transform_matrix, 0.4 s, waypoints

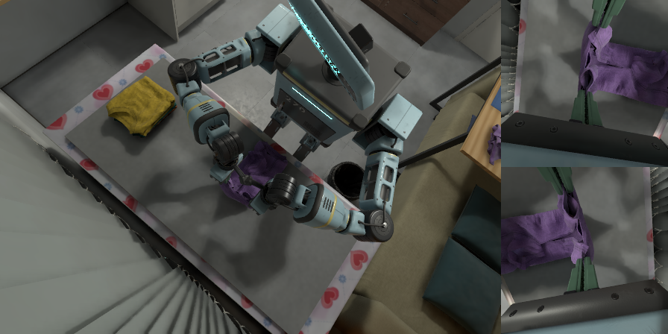R 492 -65 171, 13 16 -98, 99 1 13, 2. L 489 61 172, 14 -17 -98, -99 0 -14, 3. Base. Camera 708 37 1086, -32 -7 -95, -62 77 16
right matrix: -0.033 0.991 0.130 0.492 0.988 0.013 0.156 -0.065 0.152 0.133 -0.979 0.171; gripper: 0.002
left matrix: -0.025 -0.990 0.140 0.489 -0.986 0.001 -0.167 0.061 0.165 -0.142 -0.976 0.172; gripper: 0.003
base: 0.000 0.000 0.000

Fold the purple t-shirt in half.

right matrix: -0.033 0.991 0.128 0.493 0.988 0.014 0.152 -0.065 0.148 0.132 -0.980 0.171; gripper: 0.000
left matrix: -0.026 -0.990 0.140 0.490 -0.986 0.002 -0.167 0.060 0.165 -0.143 -0.976 0.171; gripper: 0.000
base: -0.035 0.000 0.000
